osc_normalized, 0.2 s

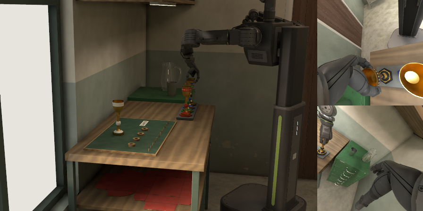R 441 -341 1184, 0 0 -100, 97 26 0, 81, tips 13 -10 103, 18 89 104, 3 90 105, -11 90 102, -24 88 86. L 535 56 942, 14 31 -94, 38 86 34, 51, tips 14 -8 104, 20 -69 105, 6 -74 105, -8 -36 48, -18 -35 43. Base. Camera -1011 2184 1394, 63 -74 -23, -76 -65 1

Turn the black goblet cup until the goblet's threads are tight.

[0.000, 0.000, 0.000, 0.000, 0.000, 0.000, -1.00, 0.000, 0.000, 0.000, 0.000, 0.000, 0.000, 0.000, 0.000, 0.000, 0.000, 0.000, 0.000, 0.000, 0.000, 0.000, 0.000, -0.001, -0.002, -0.001, 0.001, 0.136, -0.71, -0.006, 0.057, 0.000, 0.000, -0.066, 0.001, 0.000, -0.061, 0.000, 0.000, 0.000, 0.000, -0.003, -0.003, 0.010, 0.000, 0.000, 0.000]
